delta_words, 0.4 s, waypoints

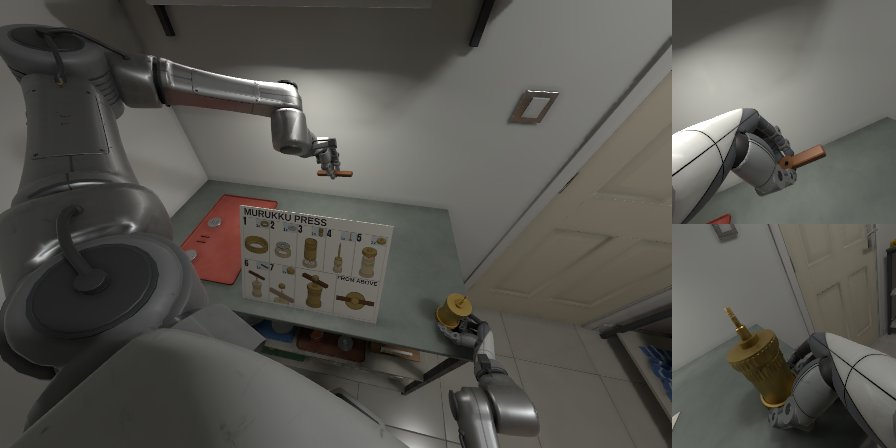R 331 668 245, -47 53 71, 84 1 55, 37, tips 13 15 134, 18 88 135, 7 48 68, -11 46 60. L -8 399 597, 29 95 8, -17 14 -98, 16, tips 16 -34 134, 26 -65 135, 7 -67 135, -11 -47 60. Base. Head 32 47. Camera 683, 0 73 68, 100 0 0

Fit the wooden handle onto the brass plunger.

R down 3 away 1 tipright 1 close 15t497526495i502472495m500500500r500500500 L right 102 up 13 near 63 tipnear 2 cw 5 tipleft 2 close 15t501486496i499507498m500507497r500500500 B500500500
